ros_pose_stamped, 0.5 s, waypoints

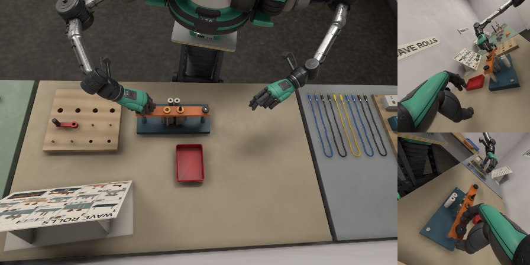R 414 -198 138, -1 1 -100, -19 98 1, 45, tips 15 17 124, 24 77 126, 7 77 125, -10 40 66, -21 39 60. L 339 243 175, 32 -38 -87, -55 67 -50, 50, tips 15 -14 124, 24 -79 126, 6 -79 126, -10 -41 66, -22 -39 59. Base. Camera 827 5 924, -41 3 -91, -13 99 9
right_pose: {position: {x: 0.4143, y: -0.1979, z: 0.1378}, orientation: {x: 0.094, y: -0.996, z: -0.005, w: 0.005}}
right_gripper: {position: 0.0445}
right_thumb: {thumb_x: 0.0150, thumb_y: 0.0172, thumb_z: 0.1244}
right_index: {index_x: 0.0241, index_y: 0.0768, index_z: 0.1257}
right_middle: {middle_x: 0.0066, middle_y: 0.0766, middle_z: 0.1255}
right_ring: {ring_x: -0.0098, ring_y: 0.0405, ring_z: 0.0663}
right_little: {little_x: -0.0210, little_y: 0.0393, little_z: 0.0598}
left_pose: {position: {x: 0.3388, y: 0.2430, z: 0.1749}, orientation: {x: -0.325, y: 0.910, z: -0.243, w: 0.088}}
left_gripper: {position: 0.0501}
left_thumb: {thumb_x: 0.0151, thumb_y: -0.0142, thumb_z: 0.1242}
left_index: {index_x: 0.0238, index_y: -0.0794, index_z: 0.1257}
left_middle: {middle_x: 0.0061, middle_y: -0.0792, middle_z: 0.1257}
left_ring: {ring_x: -0.0100, ring_y: -0.0405, ring_z: 0.0657}
left_little: {little_x: -0.0216, little_y: -0.0388, little_z: 0.0594}
base: {forward: 0.0000, left: 0.0000, turn_left: 0.000}

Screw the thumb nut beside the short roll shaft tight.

right_pose: {position: {x: 0.4140, y: -0.1984, z: 0.1389}, orientation: {x: 0.525, y: -0.851, z: -0.004, w: 0.005}}
right_gripper: {position: 0.0442}
right_thumb: {thumb_x: 0.0155, thumb_y: 0.0168, thumb_z: 0.1245}
right_middle: {middle_x: 0.0066, middle_y: 0.0771, middle_z: 0.1254}
right_ring: {ring_x: -0.0098, ring_y: 0.0405, ring_z: 0.0657}
right_little: {little_x: -0.0216, little_y: 0.0394, little_z: 0.0593}
left_pose: {position: {x: 0.3384, y: 0.2432, z: 0.1750}, orientation: {x: -0.325, y: 0.910, z: -0.243, w: 0.088}}
left_gripper: {position: 0.0502}
left_thumb: {thumb_x: 0.0146, thumb_y: -0.0139, thumb_z: 0.1242}
left_index: {index_x: 0.0241, index_y: -0.0800, index_z: 0.1256}
left_ring: {ring_x: -0.0101, ring_y: -0.0406, ring_z: 0.0659}
left_little: {little_x: -0.0214, little_y: -0.0387, little_z: 0.0594}
base: {forward: 0.0001, left: -0.0001, turn_left: 0.000}
